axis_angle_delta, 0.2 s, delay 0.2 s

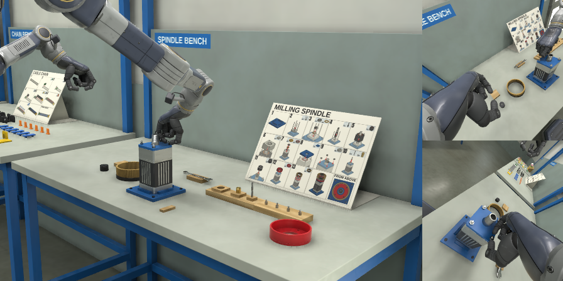R 545 -28 1010, -1 0 -100, -9 100 0, 6, tips 18 32 106, 18 63 107, 7 43 74, -10 40 66, -21 40 59. L 464 353 1151, -8 -33 -94, -97 25 -1, 8, tips 18 -30 106, 18 -64 108, 6 -43 74, -10 -40 66, -21 -39 59. Base. Camera -478 -1222 1382, 70 68 -22, 70 -71 1

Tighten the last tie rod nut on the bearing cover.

right position: 0.0 -0.2 0.0; rotation: 0.01 0.01 -1.00 5.0; gripper: 0.1; thumb: 0.0 0.5 0.0; index: 0.0 -0.4 0.1; middle: 0.0 0.0 -0.1; ring: 0.0 0.0 -0.1; little: 0.0 -0.1 0.1
left position: -0.1 -0.1 0.1; gripper: 0.9; thumb: 0.0 0.0 0.0; index: -0.1 0.0 0.0; middle: 0.0 0.0 0.0; ring: 0.0 0.0 -0.1; little: 0.0 0.0 0.0
